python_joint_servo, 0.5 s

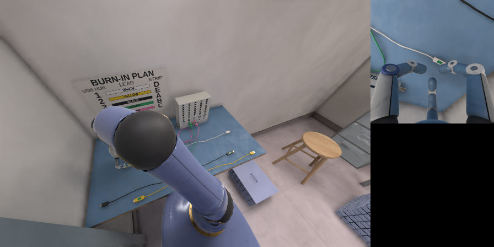R joints -62 23 -27 105 12 55 -59, 396 279 843, 0 -1 -100, 4 100 -1, 26, tips 0 -21 132, 18 10 132, -18 11 132. Torso joints 394. Base. Camera 14 121 1419, 64 -25 -73, -37 -93 0
arm.servo_j([-1.078, 0.405, -0.477, 1.830, 0.217, 0.966, -1.022])
arm.gripper.move(0.026)
arm.move_thumb(0.000, -0.021, 0.132)
arm.move_index(0.018, 0.010, 0.132)
arm.move_middle(-0.018, 0.011, 0.132)
torso.move(0.394)
base.move(0.000, 0.000, 0.000)

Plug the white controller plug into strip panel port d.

arm.servo_j([-1.047, 0.491, -0.421, 1.877, 0.264, 0.830, -1.072])
arm.gripper.move(0.025)
arm.move_thumb(0.000, -0.021, 0.133)
arm.move_index(0.018, 0.010, 0.133)
arm.move_middle(-0.018, 0.010, 0.133)
